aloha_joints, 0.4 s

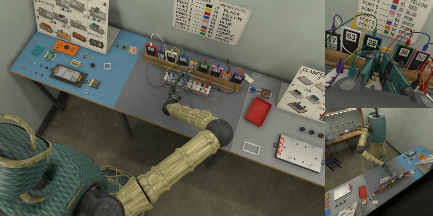R joints 91 26 41 97 -27 73 142, 901 -102 907, 99 16 0, 16 -99 -1, 15. Torso joints 746. Base. Camera 183 -372 2242, 33 19 -93, 51 -86 0
[1.582, 0.454, 0.710, 1.686, -0.465, 1.279, 2.478, 0.13, 0.746, 0.000, 0.000, 0.000]

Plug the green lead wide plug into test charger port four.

[1.561, 0.450, 0.707, 1.663, -0.478, 1.279, 2.490, 0.00, 0.746, 0.000, 0.000, 0.000]
